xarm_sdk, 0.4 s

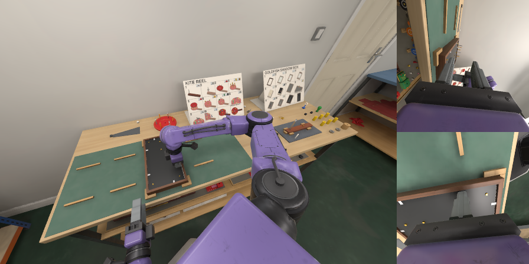R 435 -220 43, -1 0 -100, -91 41 1, 0. L 368 -1 90, 90 -42 -8, 7 -3 100, 40. Base. Head -43 45. Camera 109 -56 624, 52 -48 -71, -68 -73 0
right.set_servo_cartesian([435.2, -219.8, 43.0, 179.5, 0.1, -114.1])
right.set_gripper_position(0)
left.set_servo_cartesian([367.7, -0.5, 90.0, 94.7, 0.1, 64.8])
left.set_gripper_position(362)
base.move(0.0, 0.0, 0.0)
head.move(-43.0, 45.0)

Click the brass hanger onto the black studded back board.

right.set_servo_cartesian([436.1, -219.9, 58.6, 179.6, 0.1, -114.1])
left.set_servo_cartesian([367.9, -0.4, 90.0, 94.7, 0.1, 64.8])
